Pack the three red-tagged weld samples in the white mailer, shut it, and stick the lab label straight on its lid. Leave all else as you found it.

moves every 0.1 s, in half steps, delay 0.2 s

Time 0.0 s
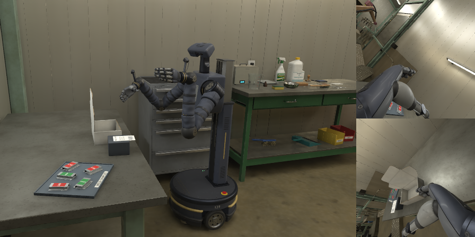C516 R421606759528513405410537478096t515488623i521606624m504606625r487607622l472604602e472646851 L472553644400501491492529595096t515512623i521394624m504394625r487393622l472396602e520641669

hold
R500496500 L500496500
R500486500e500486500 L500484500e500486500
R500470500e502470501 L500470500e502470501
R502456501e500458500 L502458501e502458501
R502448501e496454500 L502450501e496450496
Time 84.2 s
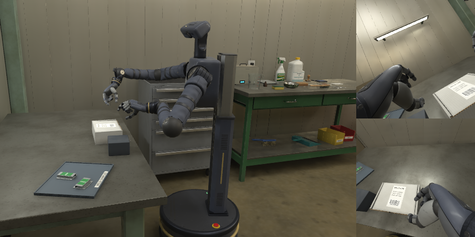C516 R397612723535576445406531483023t515520625i515574625m506544574r490540566l479539559e468577801 L427612653424564509565575514033t515486624i515420625m507457574r490460566l479461559e495604573

hold
hold
hold
L502498501
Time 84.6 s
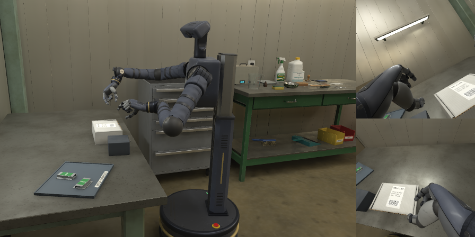C516 R397612723535576445406531483023t515520625i515574625m506544574r490540566l479539559e468577801 L427612653424564508565575514033t515486624i515420625m507457574r490460566l479461559e495604573

hold
L502500501
hold
hold
hold
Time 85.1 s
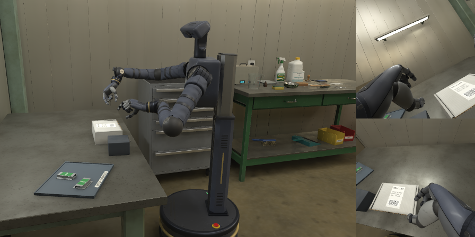C516 R397612723535576445406531483023t515520625i515574625m506544574r490540566l479539559e468577801 L427611653424564508565575514033t515486624i515420625m507457574r490460566l479461559e495605573

hold
hold
hold
hold
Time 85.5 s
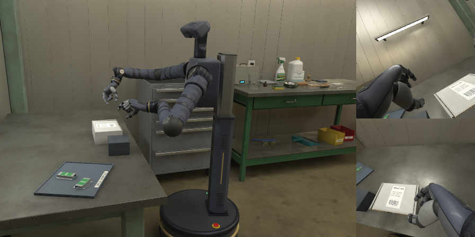C516 R397612723535576445406531483023t515520625i515574625m506544574r490540566l479539559e468577801 L427612653424564508565575514033t515486624i515420625m507457574r490460566l479461559e495605573

hold
hold
hold
hold
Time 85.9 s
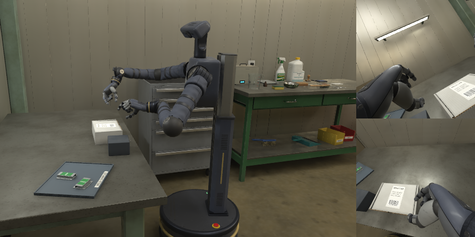C516 R397612723535576445406531483023t515520625i515574625m506544574r490540566l479539559e468577801 L427612653424564508565575514033t515486624i515420625m507457574r490460566l479461559e495605573

done
